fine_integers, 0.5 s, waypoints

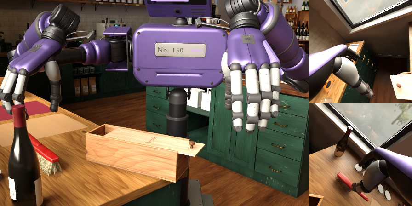R 804 -487 213, 1 0 -100, 83 -55 0, 95, tips 26 21 218, 37 141 219, 7 144 219, -22 144 213, -48 146 191. L 935 148 265, 0 0 -100, -100 0 0, 168, tips 26 19 216, 37 -182 218, 7 -183 219, -22 -184 213, -49 -181 180. Camera 1813 -31 515, -97 -6 -25, -6 100 2
80378,-48659,21305,-27649,-14880,-106,9493,2641,2111,21761,3664,14066,21941,704,14382,21928,-2181,14401,21277,-4816,14586,19131,93480,14840,26471,-22225,22186,25,16800,2644,1854,21620,3682,-18245,21828,700,-18303,21923,-2187,-18398,21275,-4901,-18085,17995

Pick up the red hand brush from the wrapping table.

82085,-44525,14872,-28924,-12261,40,7222,2647,3081,21762,3662,12994,21947,708,12932,21927,-2179,13107,21281,-4810,13374,19115,93462,14847,26486,-22220,22195,19,16800,2644,1854,21620,3682,-18244,21828,700,-18303,21923,-2187,-18398,21275,-4902,-18085,17995
